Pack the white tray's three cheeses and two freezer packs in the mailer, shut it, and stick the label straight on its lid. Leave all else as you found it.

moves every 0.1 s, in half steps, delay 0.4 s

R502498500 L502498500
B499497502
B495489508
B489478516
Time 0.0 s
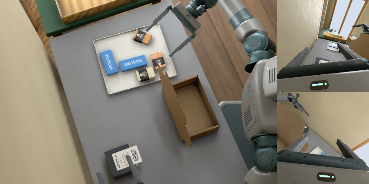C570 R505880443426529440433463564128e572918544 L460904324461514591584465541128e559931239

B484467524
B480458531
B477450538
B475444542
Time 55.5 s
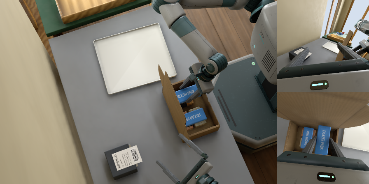C570 R534938407460591485465500594057e514868486 L514904340432514571564464568128e637930297

R501532502
R503522503500500500510
R501512502
hold
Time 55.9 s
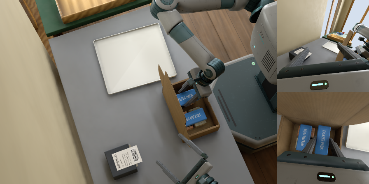C570 R534948407460591485465500594057e512875485 L514904340432514571564464568128e637930297

hold
hold
hold
hold
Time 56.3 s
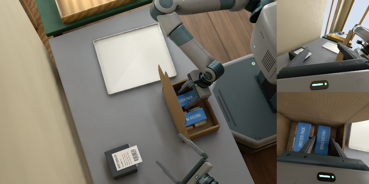C570 R534952407460591485465500594067e512877484 L514904340432514571564464568128e637930297

hold
R499498504
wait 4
R501468502
R501436504
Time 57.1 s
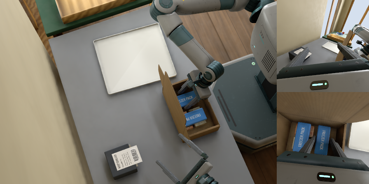C570 R534952407460591485465500594067e512877484 L514904341432514571564464568128e637930297

R498400510
R495386519
R487386544e509430562
R477396566e506440584
R475414576e504452592
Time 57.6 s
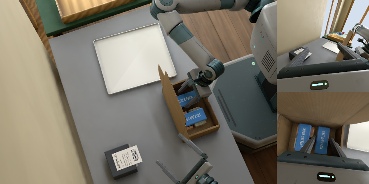C570 R533942407460591485465500594067e512872486 L514904340432514571564464568128e637930297

R477434568
R486458546
hold
R498492510
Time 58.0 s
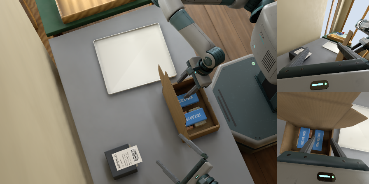C570 R530927415460591485465500594067e514862498 L514904341432514572564464568128e637930297

hold
hold
hold
hold
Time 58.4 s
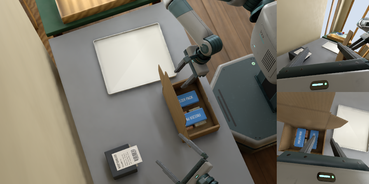C570 R529922421460591485465500594067e514859505 L514904340432514571564464568128e637930297

B499500500
B493503500
B481509500
B468516499
B456521499
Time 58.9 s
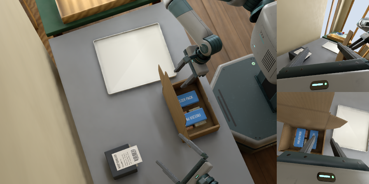C570 R528922421460591485465500594067e514859505 L514905341432514571564464568128e637930297

B448525499
B444527499
R500500502 B445527499
B450524499
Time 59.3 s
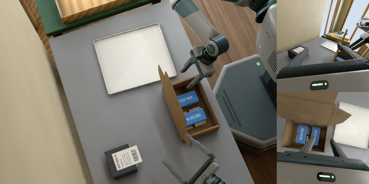C570 R544922420460591485465500594067e527859504 L530904339432514572564465568128e651930295

B458520499
B469515500
B481509500
hold
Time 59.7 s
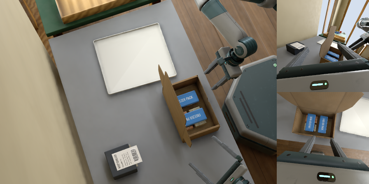C570 R569922418460590486465499594067e552859502 L555904337432514572564465568128e675930293

hold
hold
hold
hold
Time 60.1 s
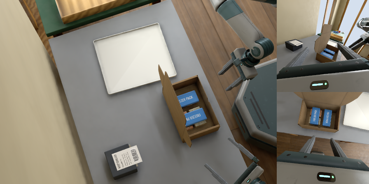C570 R576922417460591486466500594067e562859501 L562904337432514572564465568128e684930292

hold
hold
hold
R474490504502484499496 L492496506488506497492
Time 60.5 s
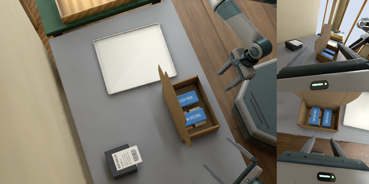C570 R576922417460591486466500594067e562859501 L561904337432514572564465568128e684930292

R449478508507466498491 L485496509475514494480
R417468511509446496500 L474494514461520490500
R398462514512434495494 L467496517454526487487
R389458516512428493500 L465496516450528486500
